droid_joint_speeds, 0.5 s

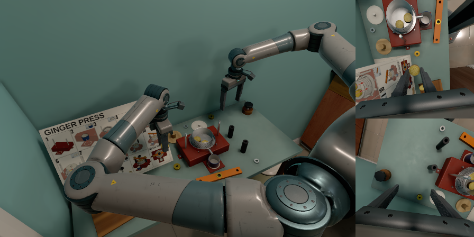R joints 98 37 -108 100 -85 76 -121, 619 -197 145, 0 0 -100, -5 100 0, 109. L joints 81 48 -78 113 -95 97 -35, 562 254 172, 0 0 -100, -99 15 0, 35. Torso joints 869. Base. Camera 52 491 841, 62 -39 -68, -56 -83 -4

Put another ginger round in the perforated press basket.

[0.00, 0.00, 0.00, 0.00, 0.00, 0.00, 0.00, 0.15, 0.08, -0.51, 0.01, -0.11, 0.03, 0.11, 0.82, 0.74, 0.001, 0.000, 0.000, 0.000]
